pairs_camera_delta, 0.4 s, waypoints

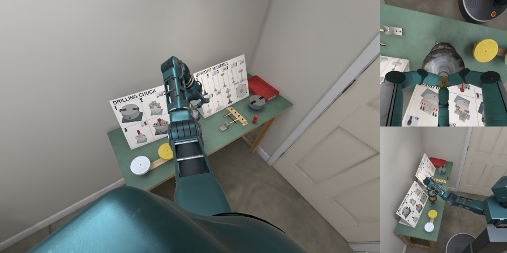R 3 -82 770, 0 61 79, -98 17 -14, 18, tips 0 -17 135, 14 8 136, -15 9 136. Base. Head 46 52. Camera 825, 0 -61 -79

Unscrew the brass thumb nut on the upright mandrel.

position x=+0 y=+1 z=+0 rotation rx=+0.3 ry=-29.8 rz=-38.6 grip=-15 thumb thumb_x=+0 thumb_y=+10 thumb_z=-6 index index_x=-15 index_y=-9 index_z=-12 middle middle_x=+15 middle_y=-9 middle_z=-11 | base forward=+0 left=+0 turn_left=+0.0
